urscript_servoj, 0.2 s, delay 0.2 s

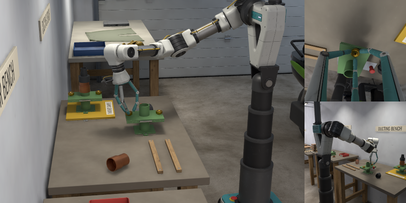R joints 60 11 -56 63 60 -107 152, 634 -81 924, -21 1 -98, -32 -95 6, 31, tips 0 -22 199, 20 11 199, -19 11 200. Torso joints 476. Camera 921 1996 1707, -18 -93 -33, -98 19 0
servoj([1.0540, 0.1854, -0.9858, 1.1025, 1.0459, -1.8636, 2.6498])
rq_move(209)
set_thumb([0.000, -0.022, 0.199])
set_index([0.020, 0.011, 0.199])
set_middle([-0.019, 0.011, 0.200])
set_torso([0.476])

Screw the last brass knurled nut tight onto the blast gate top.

servoj([1.1112, 0.2335, -1.1063, 1.1374, 1.1666, -1.8089, 1.6626])
rq_move(205)
set_thumb([0.000, -0.024, 0.199])
set_index([0.020, 0.012, 0.200])
set_middle([-0.020, 0.012, 0.200])
